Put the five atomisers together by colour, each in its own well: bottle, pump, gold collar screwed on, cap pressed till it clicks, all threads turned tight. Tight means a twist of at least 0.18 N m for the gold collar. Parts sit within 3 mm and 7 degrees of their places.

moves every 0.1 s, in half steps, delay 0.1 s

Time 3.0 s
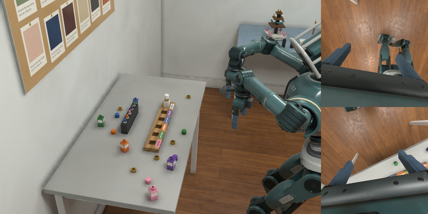C532 R592733652500600500450500413110e643690705 L586726577499600500550500587110e613674506

hold
B501501501
B504504502
B508508505
B512513507
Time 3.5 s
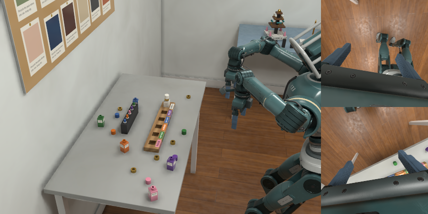C532 R591733651499600500450500413110e642690705 L585726576499600500549501587110e612674506

B515517510
B519521512
B522524514
B525527516
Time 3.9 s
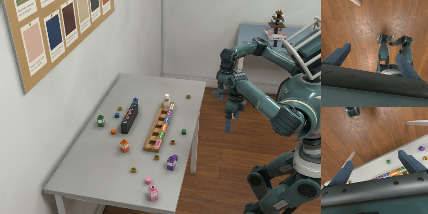C532 R579733645499600500453500412110e630690701 L576726569499600500546501589110e606674501

B527530517
B529533518
B531535520
B532536521
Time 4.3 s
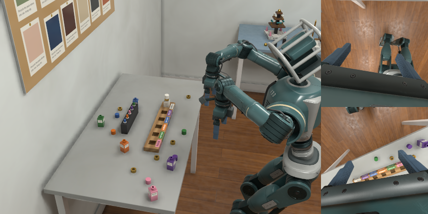C532 R559733633499600500458500409110e609690692 L560726557499600500542501591110e595674491

B533537522
B533537522
B534538522
B534538521
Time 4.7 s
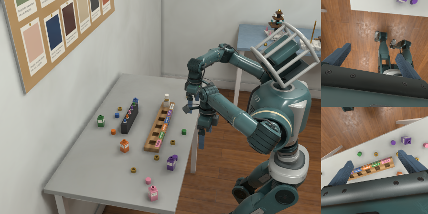C532 R537733617500600500464500407110e582690679 L543726541499600500535500594110e582674478

B533537521
B532536521
B530534520
B528531518
